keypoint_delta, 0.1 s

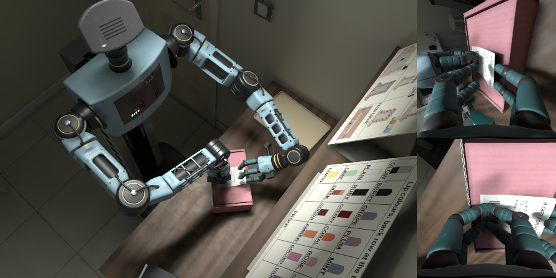R 25 1226 478, 4 100 0, 100 -4 9, 0, tips 19 -3 129, 19 6 129, -19 4 129, -19 -5 129. L 122 1201 480, -76 65 -4, 65 76 2, 26, tips 18 21 131, 19 -21 131, -19 -20 131, -19 22 131. Base. Camera 2151, -1 89 46, 100 1 0

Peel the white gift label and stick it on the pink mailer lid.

R500507500497501500497501500t500520488i500469480m500469478r500531480 L502500499502503500496496500t500499500i500499500m500499500r500500499 B500500500
